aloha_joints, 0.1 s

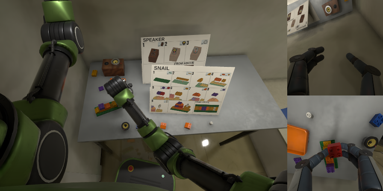R joints -53 24 88 -12 -75 -162, 452 232 854, -2 -2 -100, -83 -55 3, 25, tips 0 -21 144, 12 20 146, -12 22 146. L joints 20 76 75 -21 -109 -123, 736 459 1336, 45 -14 -88, 17 98 -7, 56, tips 0 37 146, 12 -36 147, -12 -36 147. Torso joints 570. Base. Head 12 59. Camera 101 16 1560, 50 11 -86, 21 -98 0
[0.352, 1.330, 1.302, -0.360, -1.903, -2.147, 0.44, 0.000, 0.037, 0.146, 0.012, -0.036, 0.147, -0.012, -0.036, 0.147, -0.923, 0.427, 1.531, -0.217, -1.316, -2.820, 0.20, 0.000, -0.021, 0.144, 0.012, 0.020, 0.146, -0.012, 0.022, 0.146, 0.570, 0.000, 0.000, 0.000, 0.208, 1.030]

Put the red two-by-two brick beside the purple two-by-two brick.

[0.352, 1.331, 1.303, -0.360, -1.904, -2.147, 0.44, 0.000, 0.037, 0.146, 0.012, -0.036, 0.147, -0.012, -0.036, 0.147, -1.004, 0.578, 1.337, -0.249, -1.310, -2.750, 0.08, 0.000, 0.009, 0.130, 0.012, -0.007, 0.134, -0.012, -0.005, 0.135, 0.570, 0.000, 0.000, 0.000, 0.207, 1.030]
